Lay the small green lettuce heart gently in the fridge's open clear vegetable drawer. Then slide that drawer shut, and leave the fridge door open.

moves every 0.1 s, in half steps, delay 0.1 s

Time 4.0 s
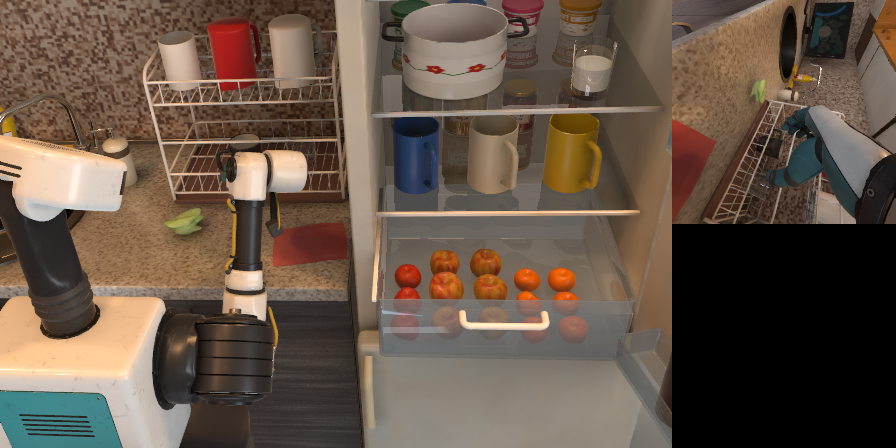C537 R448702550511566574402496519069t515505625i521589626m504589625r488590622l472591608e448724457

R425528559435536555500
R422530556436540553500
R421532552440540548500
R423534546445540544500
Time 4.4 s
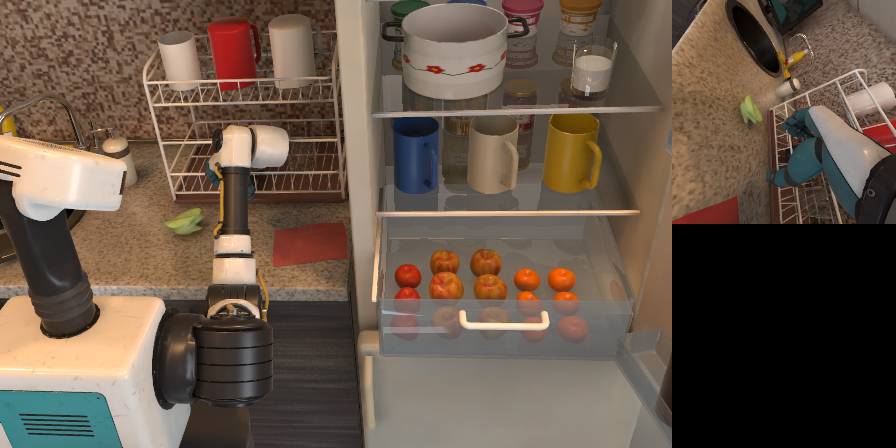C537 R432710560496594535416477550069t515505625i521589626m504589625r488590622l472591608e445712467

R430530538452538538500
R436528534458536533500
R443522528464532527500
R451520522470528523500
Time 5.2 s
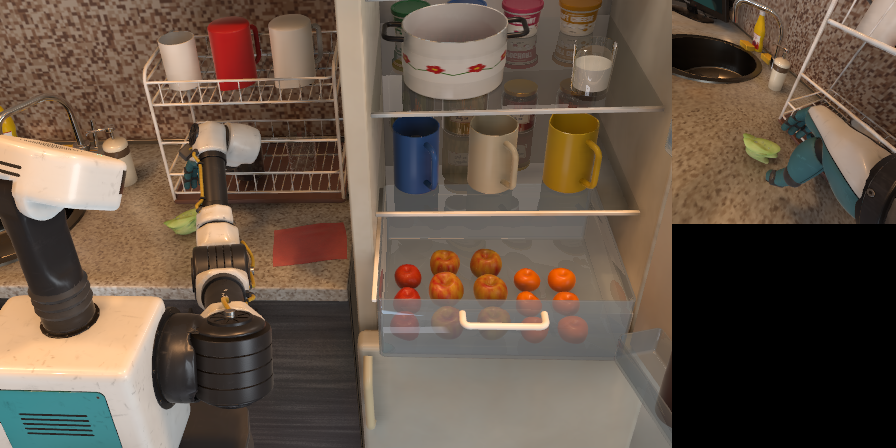C537 R411720570466594495452487587069t515505625i521589626m504589625r488590622l472591608e441696474

R496496499
hold
hold
R494504493497496501500
R486514491493494502500
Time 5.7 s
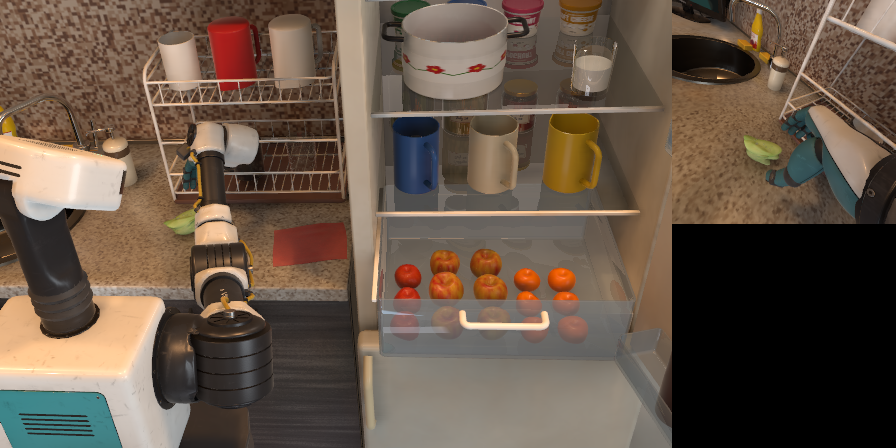C537 R410720570465594495453487587069t515505625i521589626m504589625r488590622l472591608e440695474

R478528490491492501500
R470538493491492501500
R467546496
R466546500498496499500
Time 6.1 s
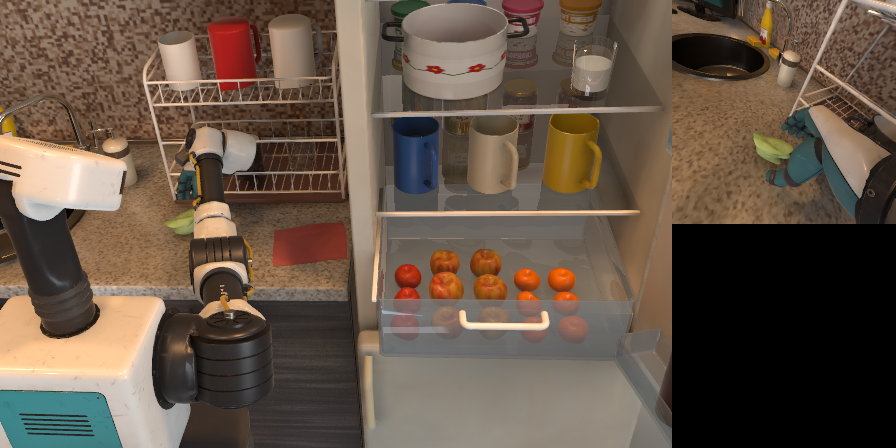C537 R406727568465593487448492585069t515505625i521589626m504589625r488590622l472591608e440693475

R470544500500500500500
R478536501501502498500
R489528502501504496500
R495518502503504497500
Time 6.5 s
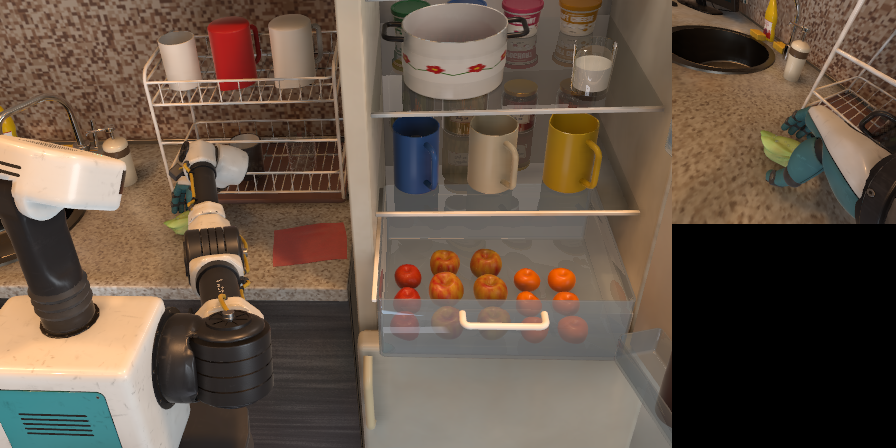C537 R401735569465593487448493585069t515505625i521589626m504589625r488590622l472591608e439688476

R497508501
R499504497
hold
hold
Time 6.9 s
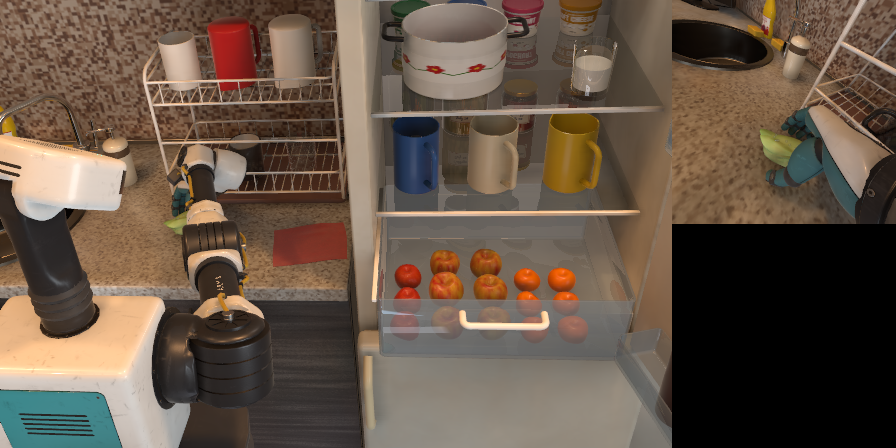C537 R401738570466593488449492586069t515505625i521589626m504589625r488590622l472591608e438686477

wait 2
Rt500504500i500496500m500495500r500495500l500494501
hold
Rt500504500m500495500r500495500l500495500
Rt500504500i500496500m500495500r500495500l500496500
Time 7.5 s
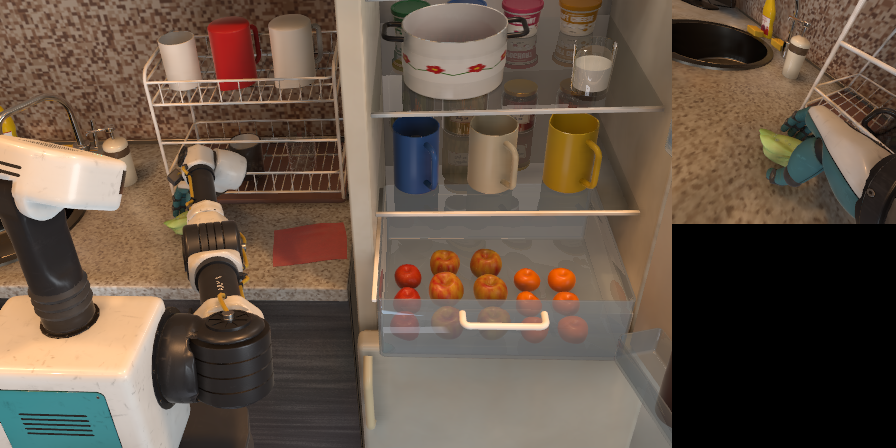C537 R401738570466593488449492586063t515508625i521586626m504585625r488586622l472586609e439686477

Rt500504500i500496500m500495500r500495500l500496500
Rt500504500i500496500m500495500r500495500l500495500
Rt500504500i500495500m500495500r500495500l500496500
Rt500504500i500495500m500495500r500495500l500496500
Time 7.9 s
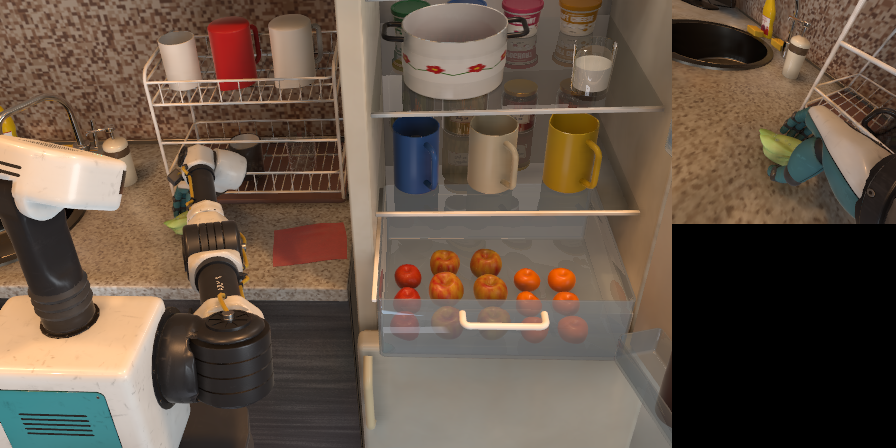C537 R401738570466593488449492586053t515512625i521581626m504580625r488580622l472580609e439686477

Rt500504500i500495500m500495500r500495500l500495500
Rt500504500i500494500m500495500r500495500
Rt500504500i500494500m500495500r500495500l500495500
Rt500500499i500494500m500499500r500495500l500495500
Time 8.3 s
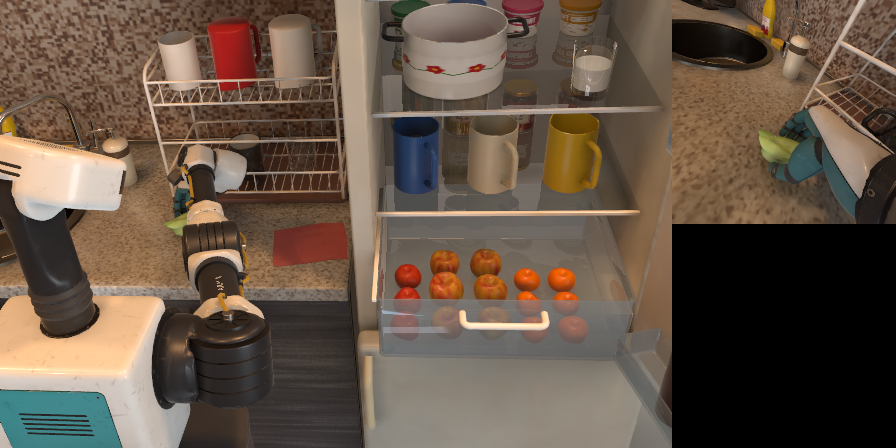C537 R401738570466593488449492586044t515516625i521575626m504574626r488574622l472575609e439686477

Rt500504499i500498499m500499499r500496500
Rt500511499i500496499m500499499
Rt501517498i500494499m500497499
Ri500493499m500496499
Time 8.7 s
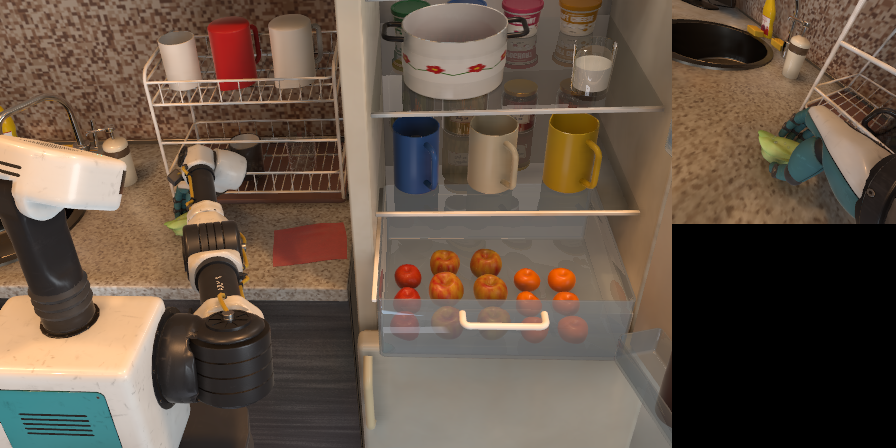C537 R401738570466593488449492586041t515517624i521574625m504574625r488569622l472571609e439686477

R500494496i500490498m500494499r500498500l500498500
R505486498m500493499r500497500
R511474498t501513498
R520458499503502499500t501514498
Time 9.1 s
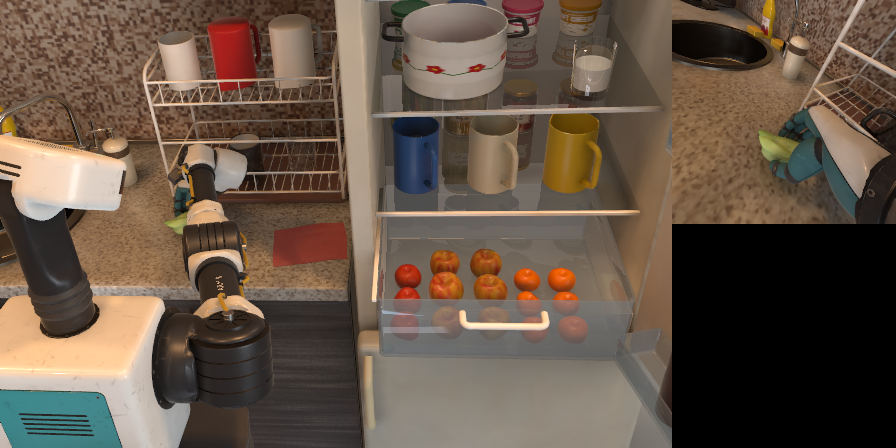C537 R402737570466593488449492586038t515519624i521573625m504572625r488568622l472569609e439686477

R525450496504502500500
R527444495506502500500
R527444495506502500500
R522452493506504500500
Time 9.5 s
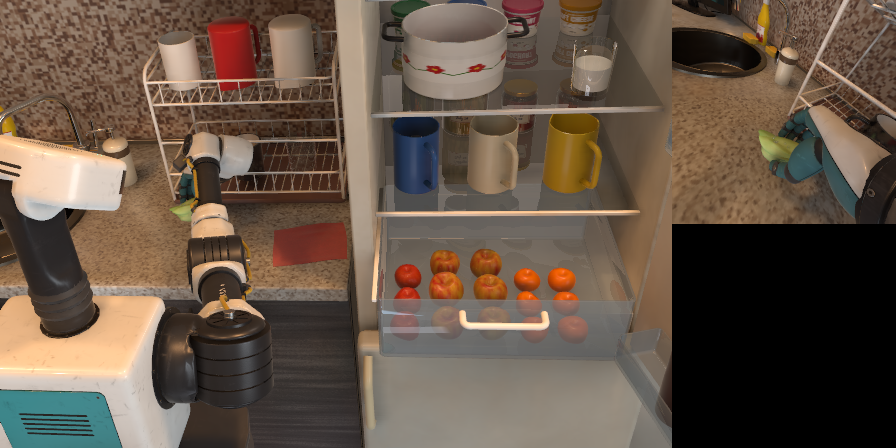C537 R407727570466594492451489586038t515519625i521572625m504572625r488567622l472569609e439692475

R517460494504504500500
R509476493503502499500
hold
hold
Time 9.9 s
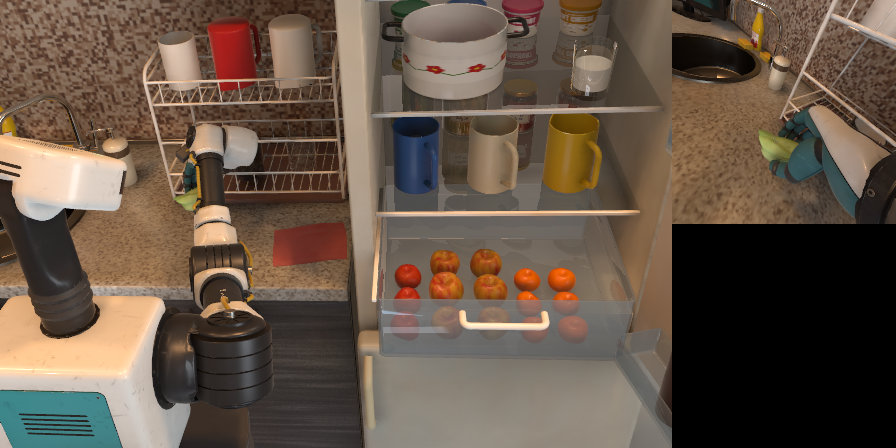C537 R410721570466594496452487587038t515519625i521572625m504572625r488567622l472569609e440696474

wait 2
R497496497t500514497r500498499
R495494496
R495494496
R495494496
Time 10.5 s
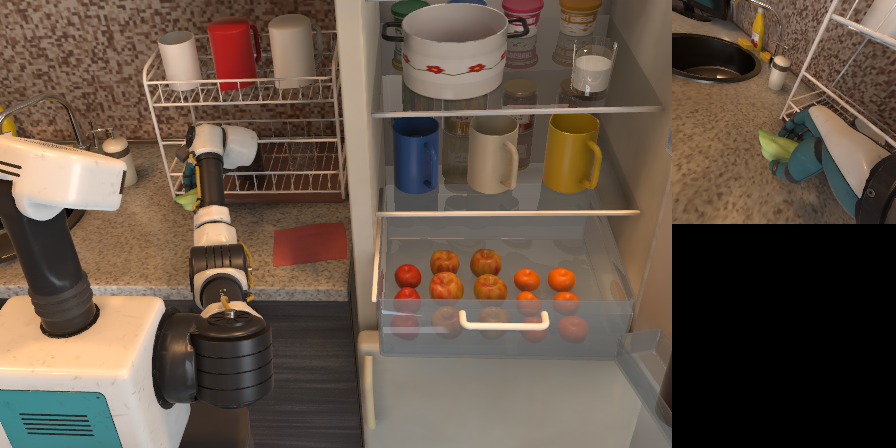C537 R410721570466594495452487587038t515519624i521572625m504572625r487567622l472569609e440696474

hold
hold
hold
R510494485499500504500
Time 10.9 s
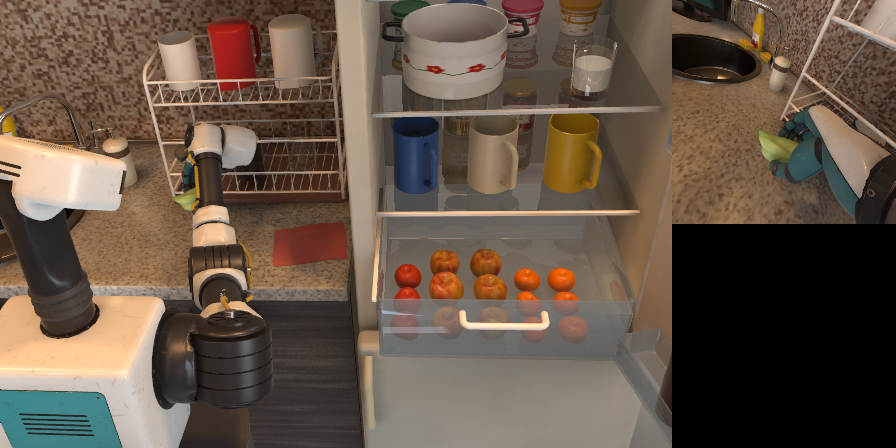C537 R409721569466594495452487587038t515519624i521572625m504572625r487567621l472569609e439696474

R523492468495502509500
R538492448491504514500
R543488435487506517500
R551488419487510519500
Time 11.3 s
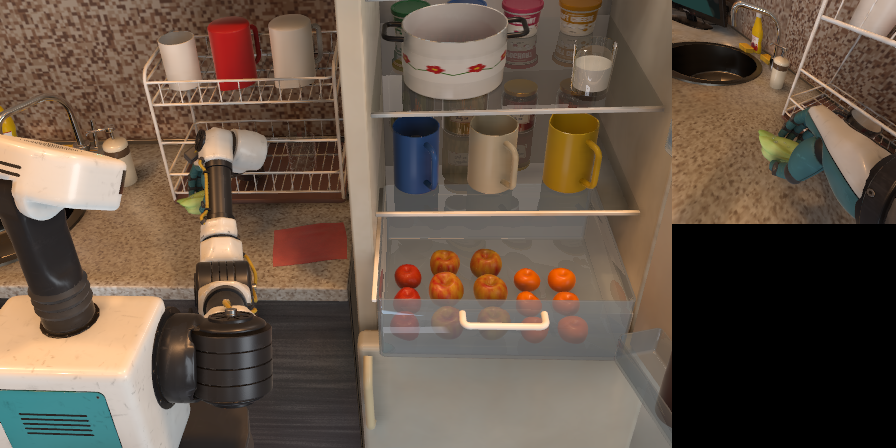C537 R414720563460591493455487588038t515519624i521572625m504572625r487567621l472569609e441703471

R554486405489512519500
R556486390489514519500
R556484382489516517500
R559486375488518515500
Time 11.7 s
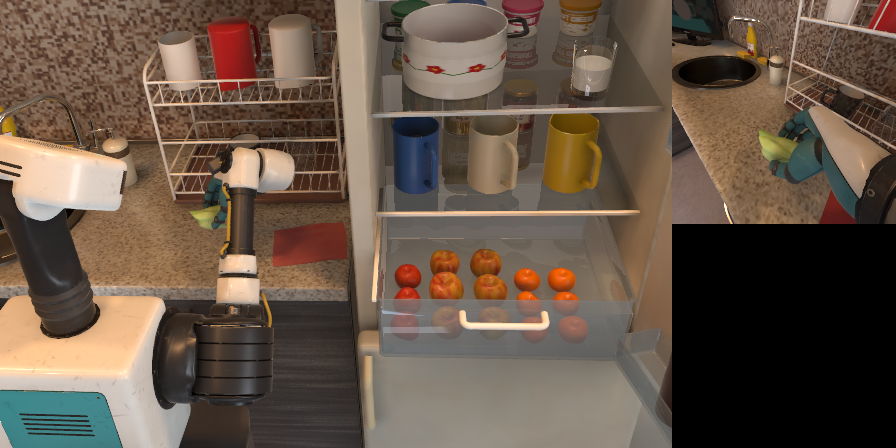C537 R425717544448585491465489593038t515519624i521572625m504572625r487567621l472569609e445719462

R564486372488520515500
R570484370484520513500
R574484374479518509500
R575482385475514504500
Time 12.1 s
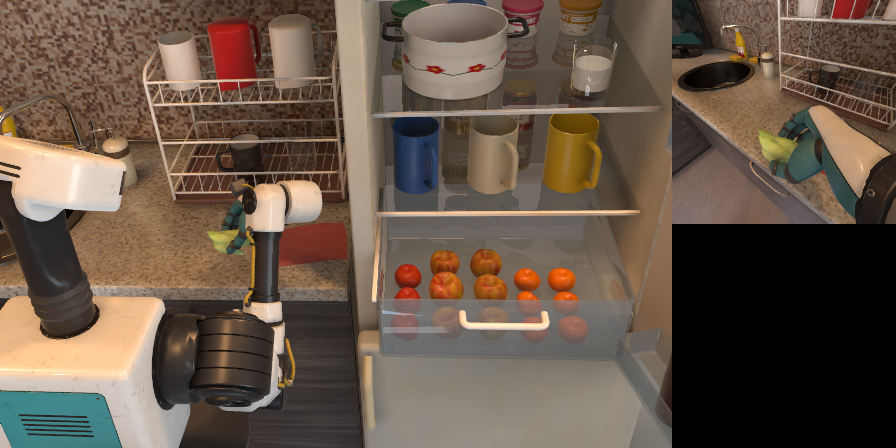C537 R438714519439579492479494598038t515519624i521572625m504572625r487567621l472569609e455734447

R574482399473512498500
R571480411470510493500
R570478421470510489500
R569476428469510486500
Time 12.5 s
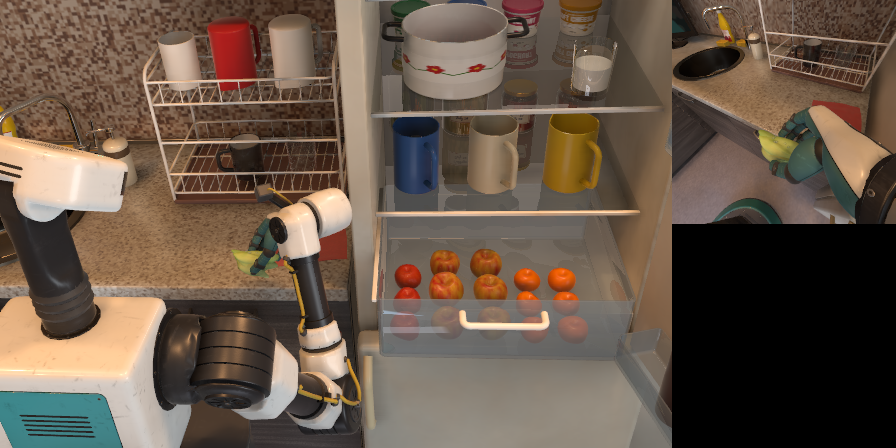C537 R453712500440578484488511599038t515519624i521572625m504572625r487567621l472569609e483737436

R575476436468512484500
R583474443467514479500
R592472449468518477500
R606470461470522478500
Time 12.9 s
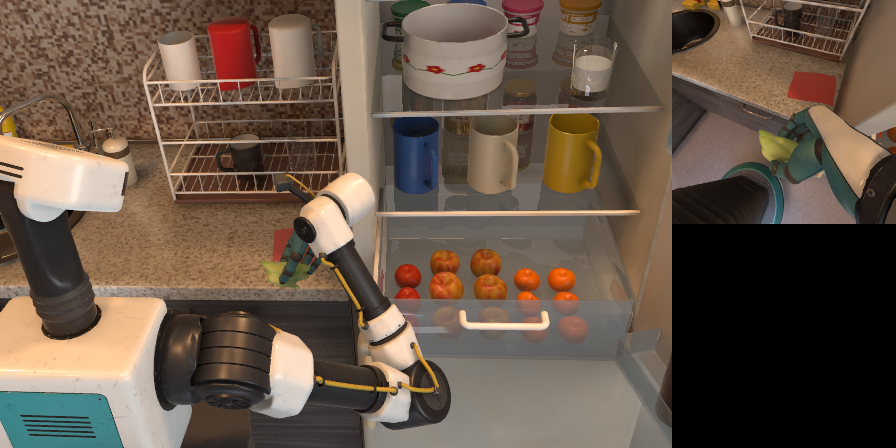C537 R469708487448581472500533595038t515519624i521572625m504572625r487567621l472569609e516721426

R619470472472526479500
R630472489475528482500
R638476502480530486500
R641484516486534491500
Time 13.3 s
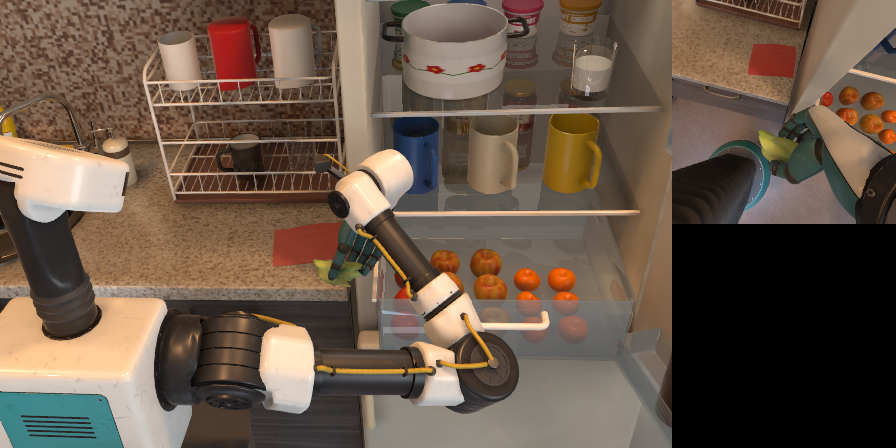C537 R494703482453581466521548585038t515519624i521572625m504572625r487567621l472569609e537694413

R642490525491538495500
R639498532496542499500
R639506534500546500500
R638512536504550500500
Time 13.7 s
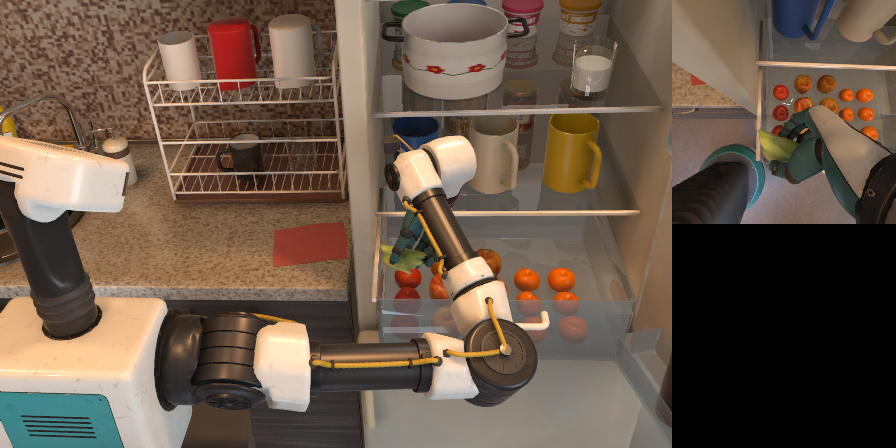C537 R522702488446581475544552573038t515519624i521572625m504572625r487567621l472569609e541682406

R637516534507552498500
R636518531511556500500
R635522527515560499500
R635524522520562497500
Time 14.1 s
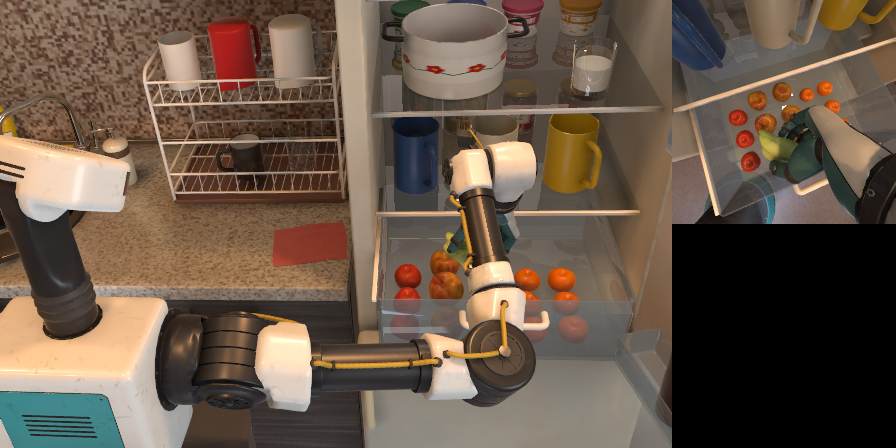C537 R550705495441581500567549555038t515519624i521572625m504572625r487567621l472569609e541683407

R634526518523562496500
R626530517527560495500
R615542519532554495500
R586550526536540494500
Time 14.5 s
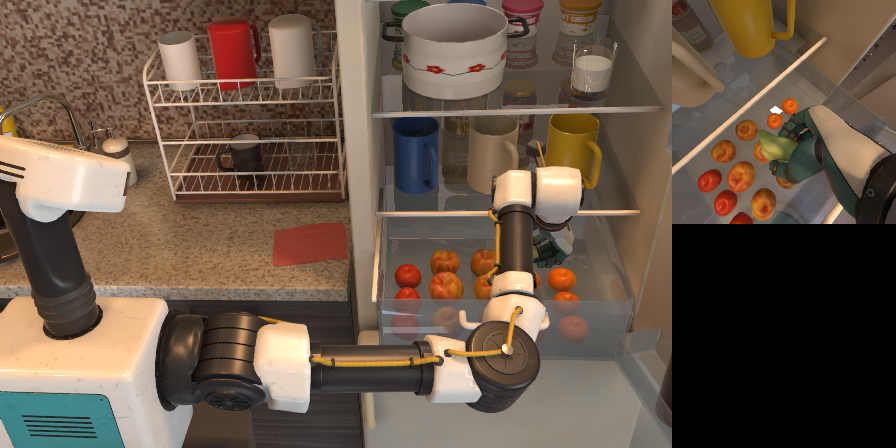C537 R576711500449578536586541531038t515519624i521572625m504572625r487567621l472569609e541681404

R556556534539524493500
R530554545541512492500
R518550556546502491500
R508538565544494491500
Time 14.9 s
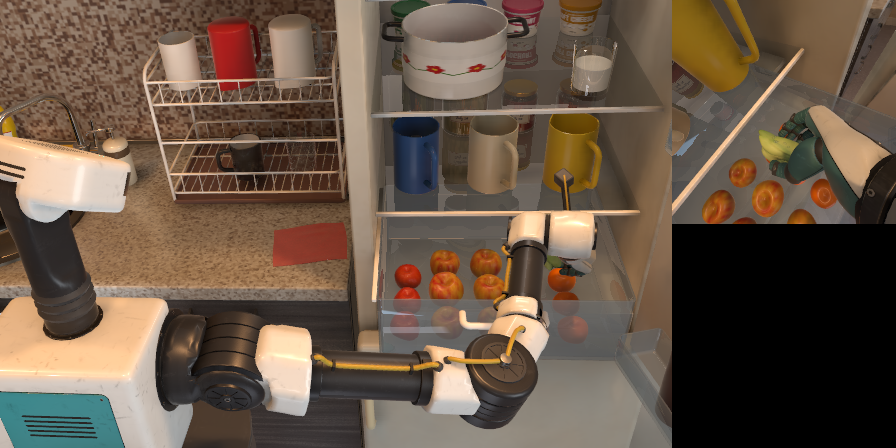C537 R588721509459567562591530527038t515519624i521572625m504572625r487567621l472569609e540686402

R500530568534490489500
R495524566522486487500
R487524557512484485500t499514498i499492499m501494498
R485524546506482485500
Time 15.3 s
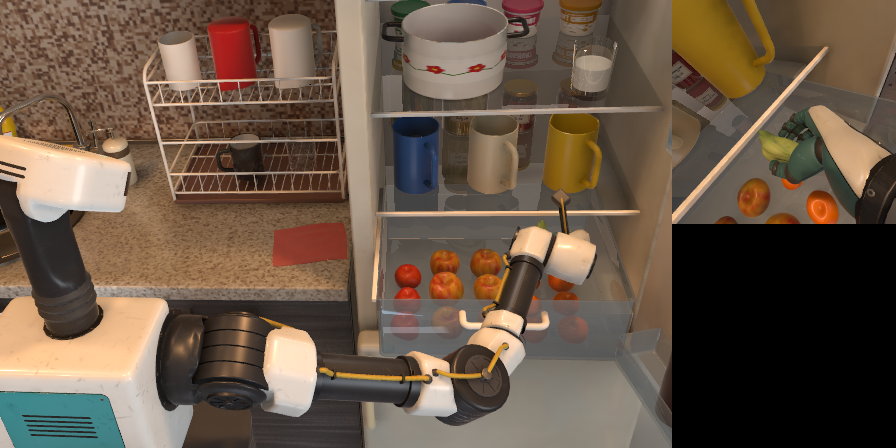C537 R590727521458556571590517539038t515519624i521572625m504572625r487567621l472569609e534701413

R484524537499482485500
R484524532495482483500
R483526530494482481500
R484526526495482479500
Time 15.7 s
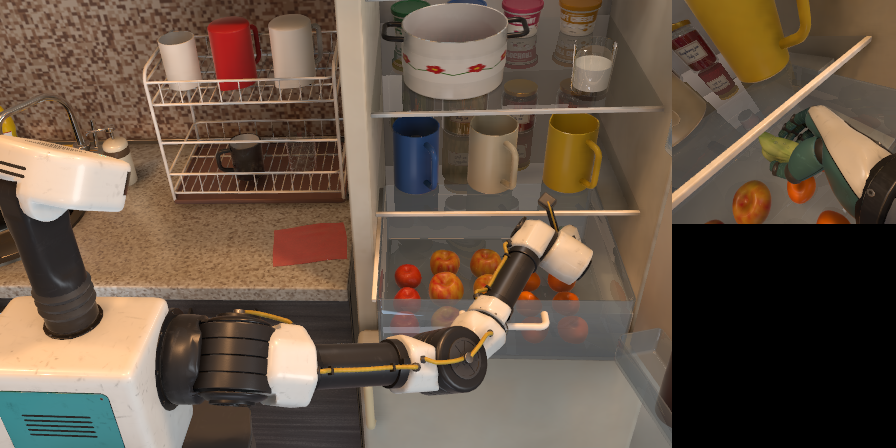C537 R588733529456562565586508551038t514518625i521572626m505571625r487567621l472569609e529704427

R483524523496482477500
R481520523495482475500
R480520520496480471500
R479518518497478469500
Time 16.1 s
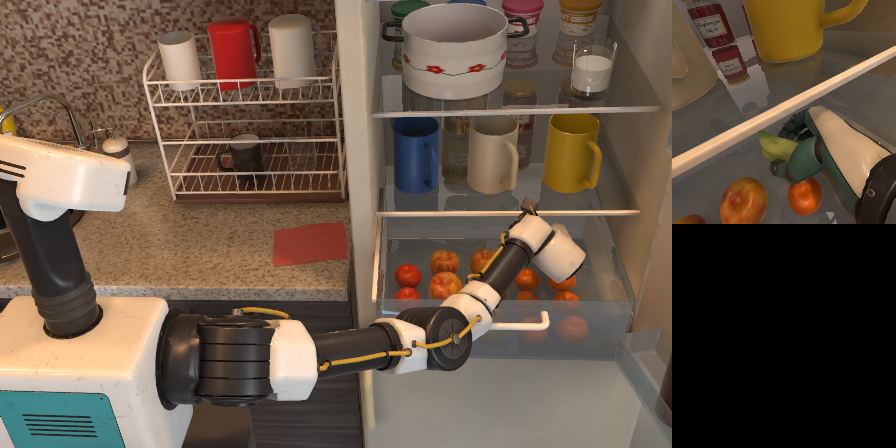C537 R585739534459571558579496561038t514518625i521572626m505571625r487567621l472569609e525702437

R481518512497478467500
R481514510495480468500t501515497m500495498r500499500
R482512508497480469500
R482508508495482473500
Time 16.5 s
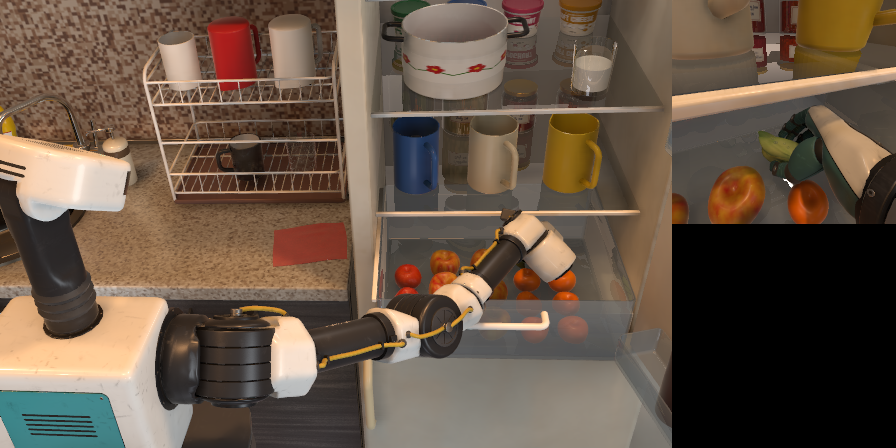C537 R583744537467580550567482572038t514519625i521572626m504571625r487567621l472569609e522700443

R485506505496486477500
R488502504496490482500
R489502500499492487500
R492498499499496491500
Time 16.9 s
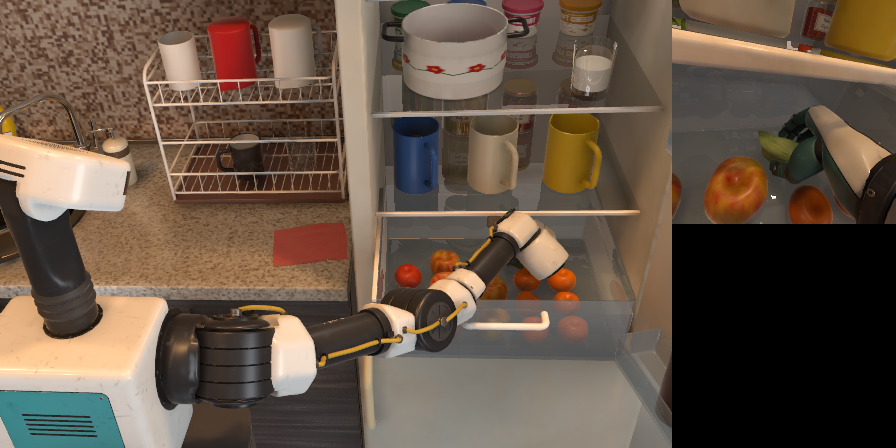C537 R581747539475586545556475579038t515519624i521572626m504571625r487567622l472569609e520700445

hold
hold
Rt500513497i500493498m500496499
Rt500506499i500497499m500498499
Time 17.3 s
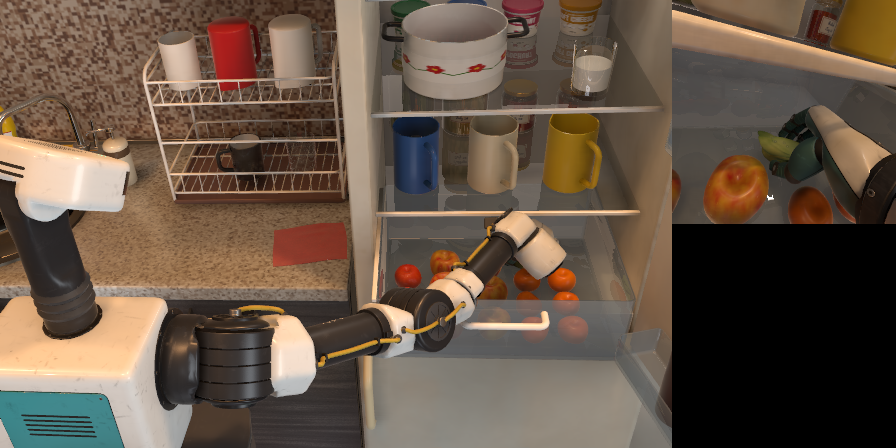C537 R581747539477587544555474579038t515519624i521572626m504571625r487566622l472569609e520700446

Rt500499500i500501500m500501500r500501500
Rt500497500i500503500m500502500r500503500l500503500
Rt500496500i500504500m500504500r500505500l500505500
R493496495t500489500i500512500m500512500r500512500l500515500
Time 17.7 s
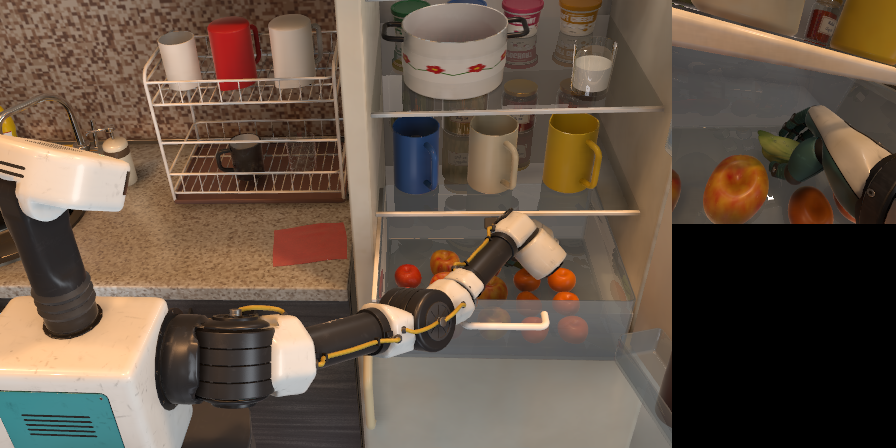C537 R581747539477587544555474579042t515517624i521575626m504574625r487568622l472570609e520700446

Rt500492500i500510500r500512500l501513500
Rt500495500r500513500
Ri500501500m500502501l500505500
Rt500501500r500504500l500503500
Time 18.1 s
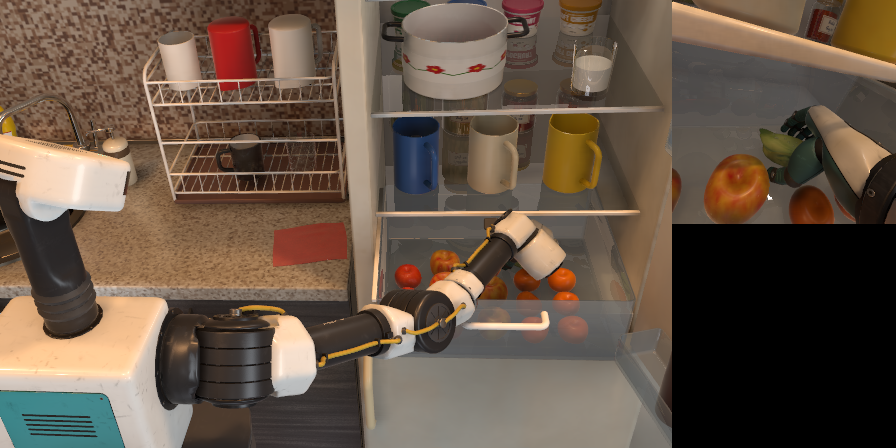C537 R581747539477587544555474579061t515508624i521585626m504585625r487583622l473584609e520700445

hold
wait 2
R499488491502504507500
R504482489503510514500
R510476485505516521500
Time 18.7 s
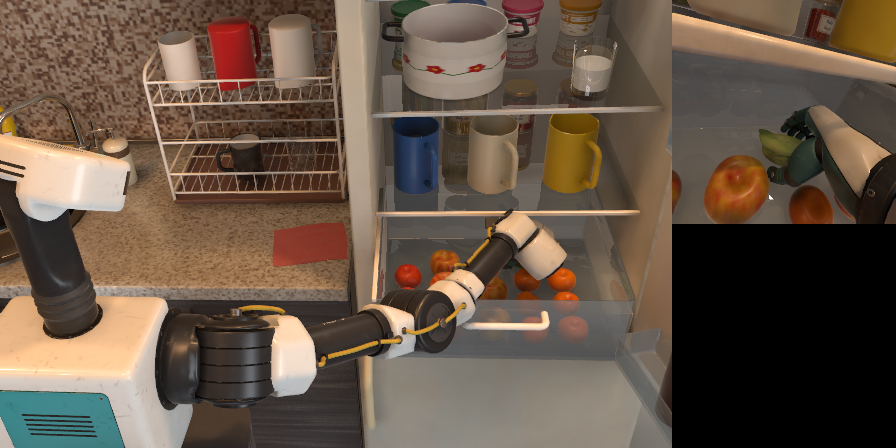C537 R582747539475586545557475578060t515509624i521584626m504585626r487585622l473587609e520700445

R513474483505520525500
R514474480507524528500
R514474480506526530500
R510476480504524529500
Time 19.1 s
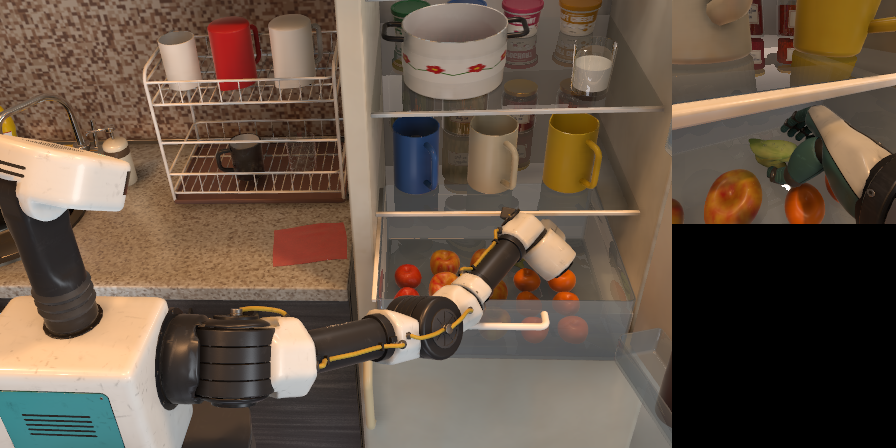C537 R585742536468579553571484568060t515509624i521584626m504585626r487585622l473587609e522701442

R510476480505524527500
R506476477503522527500
R505476474503520527500
R504470472505518525500
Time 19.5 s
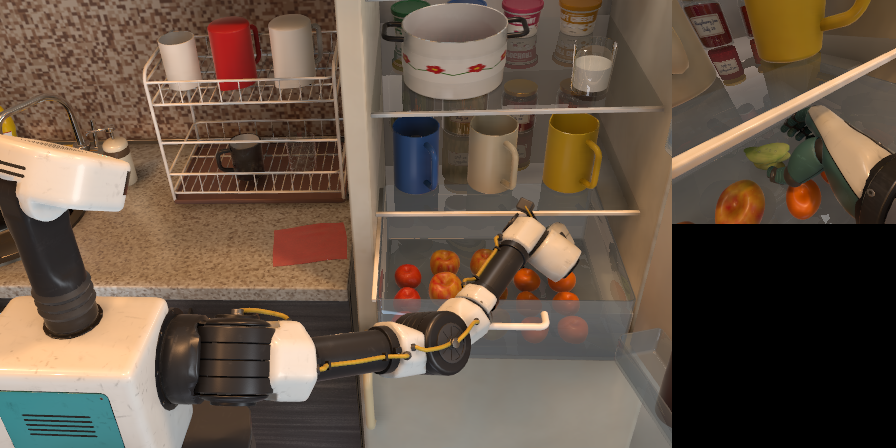C537 R587738533462570560583497556060t515509624i521584626m504585626r487585622l473587609e524703436

R502468471506518524500
R501464468507518522500
R501460464508516520500
R501458458506516517500
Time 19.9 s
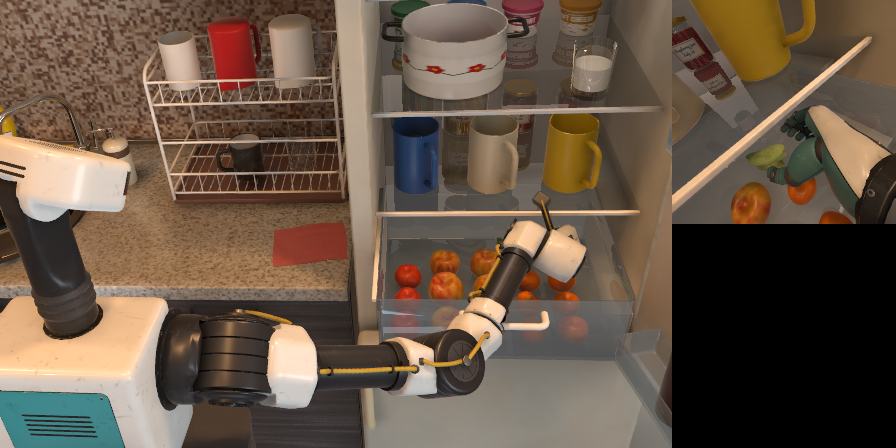C537 R588732528460562568589509545060t515509624i521584626m504585626r487585622l473587609e528705427

R501456451502514518500
R499454440492514516500
R497452433481514516500
R488450427464512512500
